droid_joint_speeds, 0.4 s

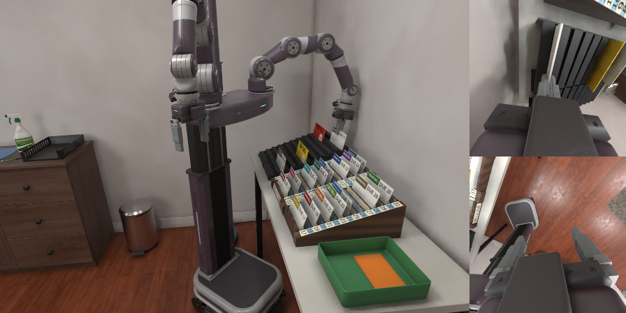R joints 55 0 27 124 0 28 -55, 215 -404 394, 0 0 -100, 0 -100 0, 94. L joints 49 58 16 78 -1 39 -94, 331 504 206, -13 -13 -98, -71 -68 18, 2. Torso joints 953. Base. Camera 862 -950 671, -61 70 -37, 77 64 -5

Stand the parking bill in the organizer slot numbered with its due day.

[0.00, 0.00, 0.00, 0.00, 0.00, 0.00, 0.00, 0.00, -0.11, -0.41, -0.03, 0.25, 0.03, 0.19, 0.08, 1.00, 0.000, 0.000, 0.000, 0.000]
